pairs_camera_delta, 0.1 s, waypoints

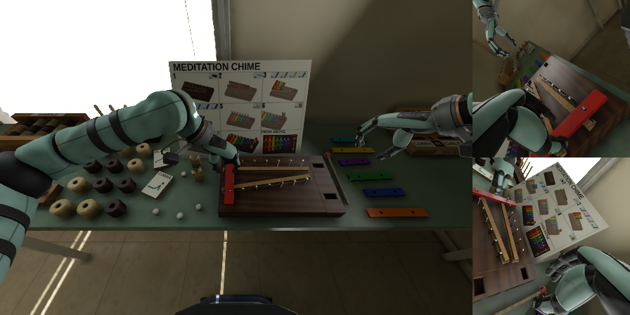R 306 -19 376, 0 64 77, -54 -65 54, 35, tips 13 16 105, 18 63 105, 3 63 106. L -27 33 444, 0 64 76, -100 1 -1, 17, tips 12 -19 105, 12 -61 106, 5 -37 60. Base. Head 0 34. Camera 1233, 0 -64 -77

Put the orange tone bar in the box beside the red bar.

R: position x=+4 y=+15 z=+12 rotation rx=+0.0 ry=+2.0 rz=+2.5 thumb thumb_x=+0 thumb_y=+0 thumb_z=+0 index index_x=+0 index_y=+0 index_z=+0 middle middle_x=+0 middle_y=+0 middle_z=+0 | L: position x=-53 y=-15 z=-15 rotation rx=-0.1 ry=-6.1 rz=-7.7 grip=+1 thumb thumb_x=+0 thumb_y=+0 thumb_z=+0 index index_x=+0 index_y=+1 index_z=+0 middle middle_x=+0 middle_y=+0 middle_z=+1 | base forward=+0 left=+0 turn_left=+0.0 | head pan=+0.1 tilt=+0.0
